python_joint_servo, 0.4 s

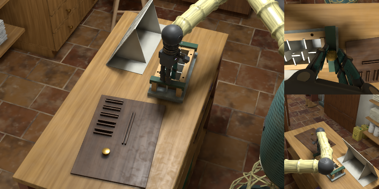R joints 113 50 72 119 102 83 -94, 635 -174 121, 1 0 -100, 33 94 0, 29. Torso joints 528. Camera 345 1178 1415, 20 -67 -72, -95 -31 2
arm.servo_j([1.969, 0.867, 1.252, 2.079, 1.782, 1.441, -1.647])
arm.gripper.move(0.029)
torso.move(0.528)

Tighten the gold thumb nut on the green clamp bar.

arm.servo_j([1.979, 0.866, 1.243, 2.078, 1.787, 1.434, -1.354])
arm.gripper.move(0.020)
